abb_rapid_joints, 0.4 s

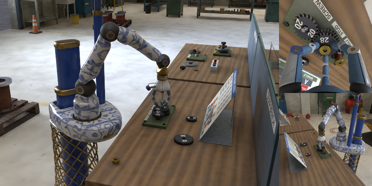R joints -31 21 34 110 -15 53 -73, 267 357 936, 1 -1 -100, -83 56 -1, 40, tips 0 -28 147, 24 15 146, -24 14 146. Torso joints 488. Base. Camera 1531 -663 1648, -77 53 -37, 56 83 1
MoveAbsJ [-31.3,20.6,34.4,110.5,-14.9,53.4,-73.1], vmax, fine, tool0;
g_MoveTo 39.6;
Set_thumb [0.0,-27.9,146.6];
Set_index [23.8,14.6,146.1];
Set_middle [-23.6,14.1,146.2];
Set_torso [487.9];
Set_base [0.0,0.0,0.0];

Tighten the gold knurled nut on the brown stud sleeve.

MoveAbsJ [-21.9,23.6,46.5,110.6,-21.4,54.8,-123.0], vmax, fine, tool0;
g_MoveTo 36.8;
Set_thumb [0.0,-24.9,146.6];
Set_index [22.8,13.6,146.1];
Set_middle [-21.6,13.1,146.2];
Set_base [0.1,0.0,0.0];
